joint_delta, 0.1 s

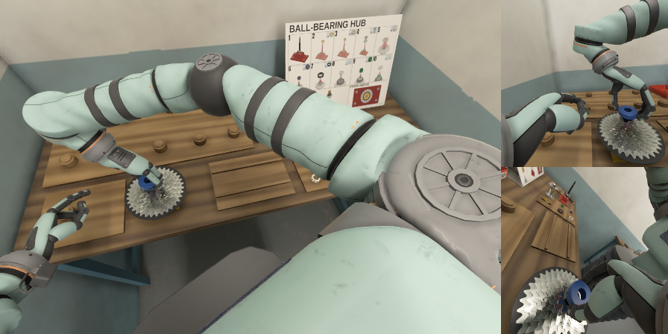R joints 90 11 -85 58 162 -140 -96, 428 -7 113, 0 0 -100, -82 -57 0, 38, tips 12 14 104, 18 65 105, 3 65 105. L joints 0 25 -13 137 50 -70 66, 389 111 137, 17 -69 -71, -98 -5 -18, 0, tips 27 -66 80, 24 -92 102, 4 -34 54. Torso joints 283. Base. Camera 94 -42 579, 41 -34 -84, -58 -81 5

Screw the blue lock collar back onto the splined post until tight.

R500500500500500500500485t502514498i500489498m500496499 Lt500500500i500501500m500500500 B500500500
